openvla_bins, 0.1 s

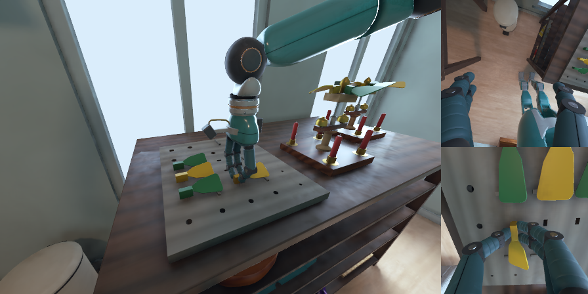R 46 65 355, 1 91 42, -37 -39 84, 7, tips 0 -13 145, 12 11 147, -12 12 146. L -409 -125 16, 0 91 42, 82 -25 52, 126, tips 0 75 145, 12 -74 147, -12 -74 147. Base. Head -35 25. Camera 251, 0 -91 -42

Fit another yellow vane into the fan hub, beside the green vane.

128 122 125 128 128 128 0 128 128 128 128 128 128 128 128 128 128 128 128 128 128 128 255 128 128 128 128 128 128 128 128 128 128 128 128 128 128
